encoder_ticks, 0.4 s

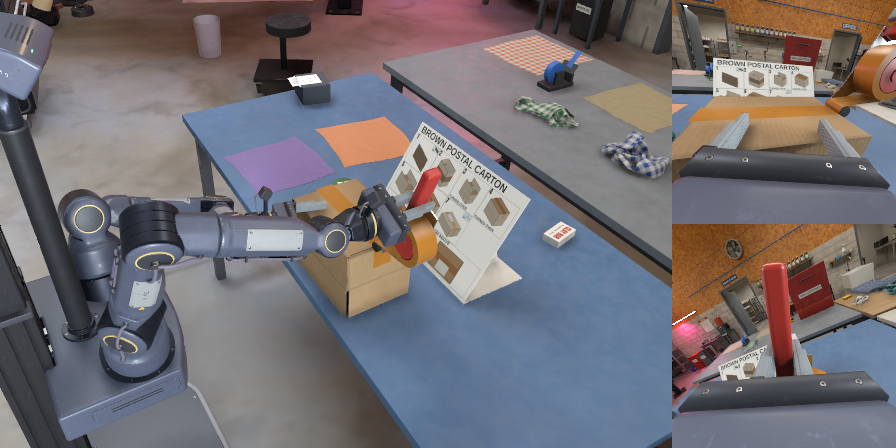R joints 41 10 27 95 132 19 -138, 624 -391 374, 100 0 0, 0 -93 -36, 22. L joints 2 108 94 104 -9 -88 -118, 542 -151 204, 97 -26 -4, -26 -97 0, 100. Torso joints 419. Base. Camera -39 -1156 1083, 41 68 -61, 86 -51 1
2511,2164,2355,3130,3552,2266,480,22,2075,3276,3119,3236,1949,1046,706,100,419,0,0,2048

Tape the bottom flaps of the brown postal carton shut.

2495,2157,2350,3131,3569,2253,457,0,2076,3281,3120,3232,1964,1041,704,100,419,0,0,2048
